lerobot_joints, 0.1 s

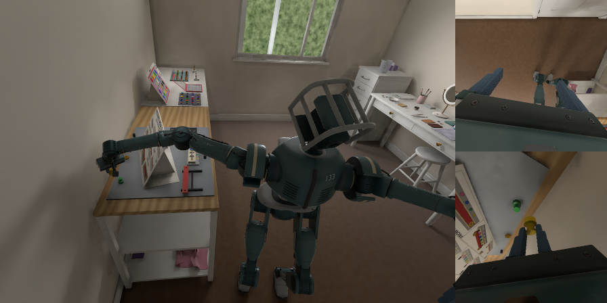R joints 66 110 -91 42 -95 67 -113, -12 -893 142, -31 -39 -87, 78 -63 0, 20. L joints 109 52 -81 83 100 -115 34, 478 327 318, 0 0 -100, 0 -100 0, 110. Torso joints 331. Base. Camera 776 -276 906, -81 -5 -59, -11 99 7
{"right_j1.pos": 66.4, "right_j2.pos": 110.4, "right_j3.pos": -90.8, "right_j4.pos": 42.4, "right_j5.pos": -95.2, "right_j6.pos": 67.0, "right_j7.pos": -112.7, "right_grip.pos": 18, "left_j1.pos": 109.1, "left_j2.pos": 52.3, "left_j3.pos": -81.0, "left_j4.pos": 83.2, "left_j5.pos": 99.6, "left_j6.pos": -115.1, "left_j7.pos": 34.0, "left_grip.pos": 100, "t1.pos": 331.1, "forward.pos": 0.0, "left.pos": 0.0, "turn_left.pos": 0.0}

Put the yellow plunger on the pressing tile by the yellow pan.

{"right_j1.pos": 66.5, "right_j2.pos": 110.4, "right_j3.pos": -90.9, "right_j4.pos": 42.3, "right_j5.pos": -95.0, "right_j6.pos": 66.9, "right_j7.pos": -112.9, "right_grip.pos": 14, "left_j1.pos": 109.1, "left_j2.pos": 52.3, "left_j3.pos": -81.0, "left_j4.pos": 83.4, "left_j5.pos": 99.6, "left_j6.pos": -115.1, "left_j7.pos": 34.1, "left_grip.pos": 100, "t1.pos": 331.1, "forward.pos": -2.7, "left.pos": -0.5, "turn_left.pos": 0.0}
